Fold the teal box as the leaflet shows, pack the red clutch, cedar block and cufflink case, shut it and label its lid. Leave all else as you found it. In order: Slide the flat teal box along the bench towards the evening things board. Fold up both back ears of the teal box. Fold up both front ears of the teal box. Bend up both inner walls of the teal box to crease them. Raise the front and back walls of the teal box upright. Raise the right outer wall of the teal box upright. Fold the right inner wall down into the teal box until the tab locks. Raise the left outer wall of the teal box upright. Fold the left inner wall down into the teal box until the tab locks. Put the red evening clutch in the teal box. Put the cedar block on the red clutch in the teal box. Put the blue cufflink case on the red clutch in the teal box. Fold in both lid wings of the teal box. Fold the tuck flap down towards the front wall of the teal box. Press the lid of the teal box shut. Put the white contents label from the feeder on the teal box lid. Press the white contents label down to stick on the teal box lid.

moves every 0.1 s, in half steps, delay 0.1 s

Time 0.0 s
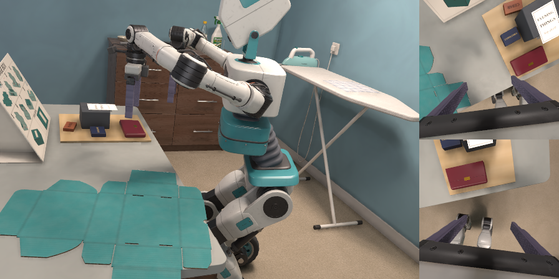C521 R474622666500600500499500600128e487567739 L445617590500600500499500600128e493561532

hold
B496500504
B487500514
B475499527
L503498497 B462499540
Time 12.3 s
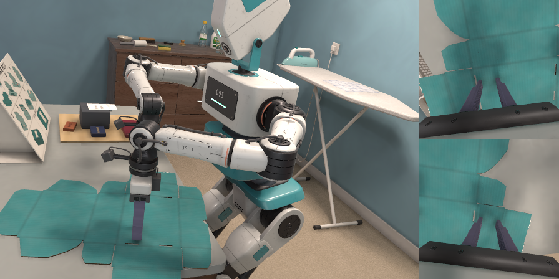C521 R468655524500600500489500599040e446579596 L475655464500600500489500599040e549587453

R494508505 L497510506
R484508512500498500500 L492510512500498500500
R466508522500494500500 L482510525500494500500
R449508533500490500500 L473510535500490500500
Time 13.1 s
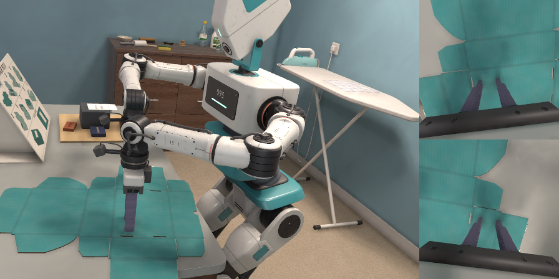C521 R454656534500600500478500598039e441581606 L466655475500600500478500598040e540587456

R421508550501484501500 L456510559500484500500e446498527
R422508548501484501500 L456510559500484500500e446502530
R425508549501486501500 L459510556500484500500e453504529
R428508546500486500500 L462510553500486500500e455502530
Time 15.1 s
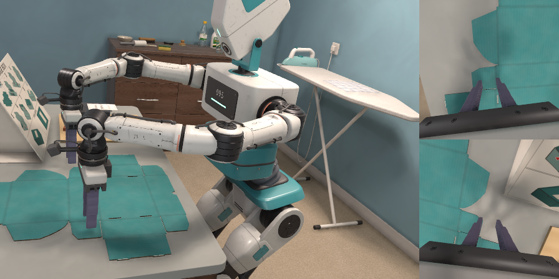C521 R405652549503600495458506590040e437582620 L443652467498600507458493590040e520587468

hold
L500500500
hold
hold
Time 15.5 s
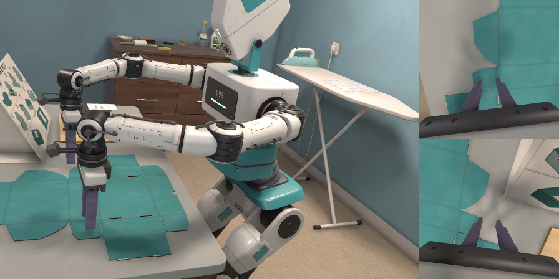C521 R405652549503600494458506590040e437583620 L443652467497600506458493591040e520587468

R528498477503506503500 L502504496496504498500
R555500456506512503500 L505506493493510498500
R563508451508514503500 L503510494492514497500
R553520460508512503500 L500514497492514497500
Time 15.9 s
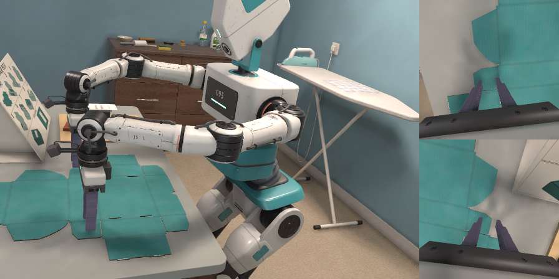C521 R412652543501600497463503593040e438582616 L444653466499600503462497593040e520587469

R530526476504506502500 L499522501
R509526492 L500524500
R500516500 L501516499
L500516500
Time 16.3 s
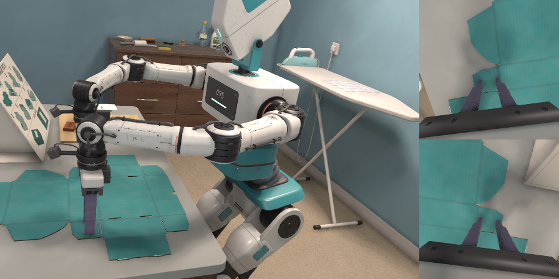C521 R418656538499600500467500594039e439583610 L443655466499600500467500594040e519588469

R494514503 L498516504
R487514506501498499500 L497516508501496499500
R474514510501494499500 L492516515501494499500
R462514515500492500500 L487516525501492499500
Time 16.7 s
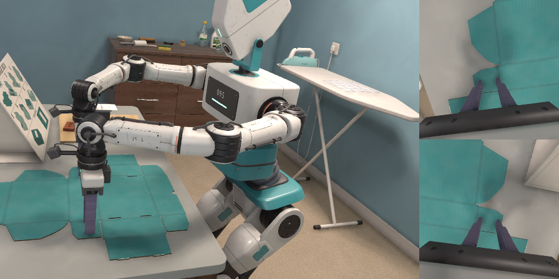C521 R417656539500600500466500594040e439583610 L443655466500600500466500594040e518588470

R457514518500490500500 L486516529500490500500
R457514518501490501500 L483516529500490500500
R464514517501492501500 L485516525501492499500
R470512514500494500500 L488514522501494499500
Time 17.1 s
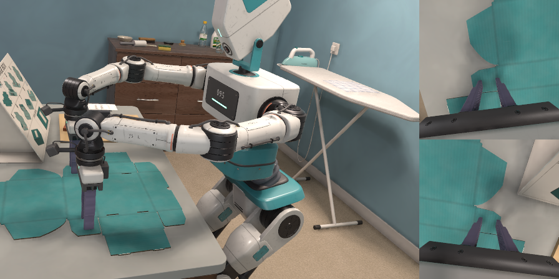C521 R410656541500600500459500591040e439584610 L441655471500600500460500592039e516588472

R478500509 L492502515500496500500
R488488508 L498490504501498501500
R490478525493500498500 L512480478506500503500e521484481
R488476540488500495500 L525478459510500505500
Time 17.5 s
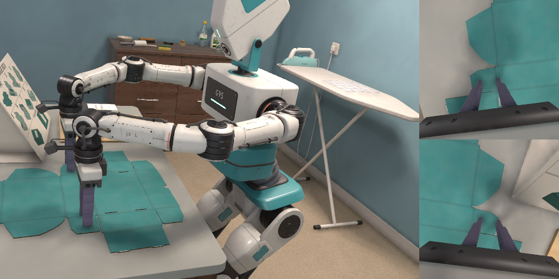C521 R406654544501600500458501591040e439584611 L440654473499600501458499591040e515588473

R490488531 L517488468508500503500
hold
L501502499
hold
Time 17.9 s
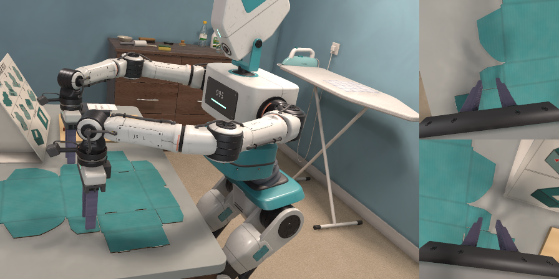C521 R405652549502600495458506590040e437583620 L443652467498600506458494591040e520586469

hold
hold
R513504496500502500500 L503504492500502500500
R526506493500506500500 L507506483500506500500
R520514493 L505514488
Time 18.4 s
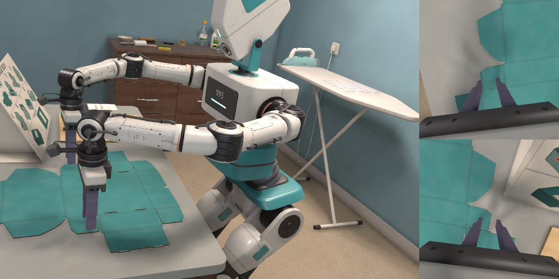C521 R406652548503600495458506591040e437583620 L443652466498600505459494591040e520587468

R506520495 L501520499
R502518496 L500518503
R502512496 L500512503
R503506492 L497506508
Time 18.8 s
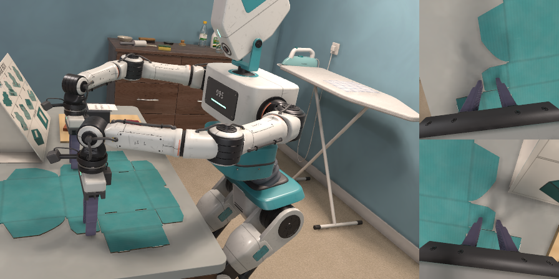C521 R408655547502600495460506592040e437584620 L444656465498600506460494592040e520588468

R505502488 L494504514
R506502486 L494504514
R506500486 L494502514
R506496486 L494498514
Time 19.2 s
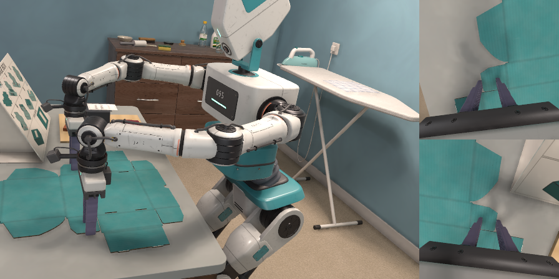C521 R409656546502600495461505592040e437584618 L444656466498600505460495592040e520588468

R506490486 L494490514
R508480488496500498500 L494482514504502502500
R509474486493500498500 L493476517506502503500
R509472483489498497500 L491472519510500505500
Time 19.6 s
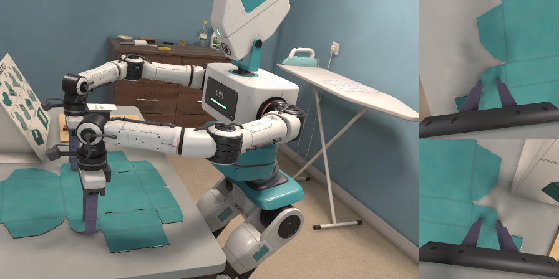C521 R409654546502600496461504592041e437583617 L443654466498600504460495592041e520588469

R511468479483498493500 L489468523517500507500
R513460472478500490500 L486462529522502510500
R516458464472500487493 L482460537528502513493
R521466457468498486500 L479464546532502514500
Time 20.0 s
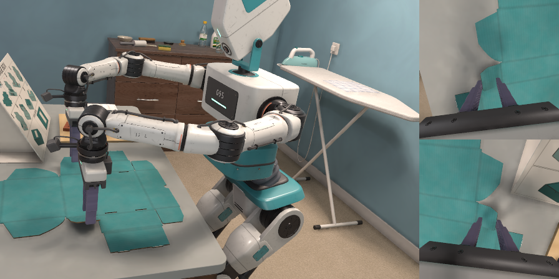C521 R410648544504599490461511591041e437582621 L443648467496599510460489591042e521586468

R524476449468498486487 L476476554533502513487
R527494441470498487500 L473494559530502513500e503512497
R527516441475498487500 L471516564528502510500
R526538442486498491500 L473538562518502505500
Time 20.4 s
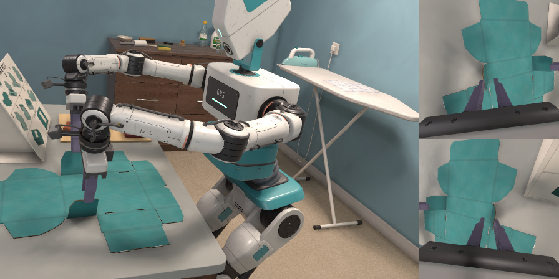C521 R414637535513593467463536586028e436582625 L439637476485594532463465586029e522585467

R526554442 L474556558
R521570452 L479572546
R518550454 L478548544
R516534470e505508479 L487534536
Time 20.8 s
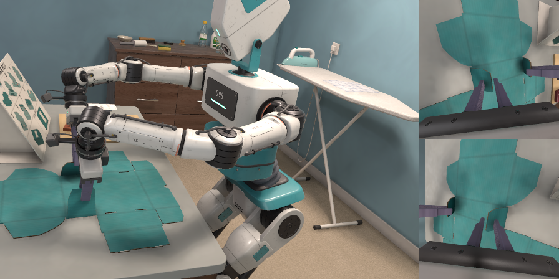C521 R419645523517591462464541584028e437588618 L434645488484591539464458583028e519591469

R509536481501500501500e505506482 L492534521497500500500
R497504500511500506500 L499504499488500495500
R491468519522502510506 L508468479478500490506
R482456540528502513500 L518458460471500489500
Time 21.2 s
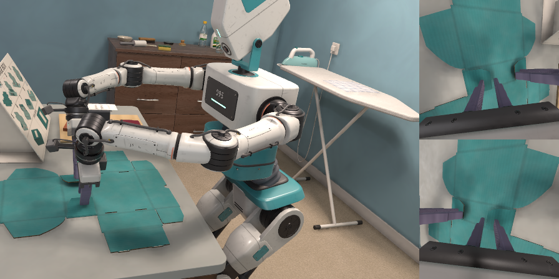C521 R420650519515592465463538585028e438588613 L432650493485592535464462585028e517592471

R484470554528500513507 L529470452472500487507
R519488563521500508500 L558488472481500491500
R559500568511500503500 L591500496490500495500e575492440
R577508571507500502500 L606508507494500497500e591496437
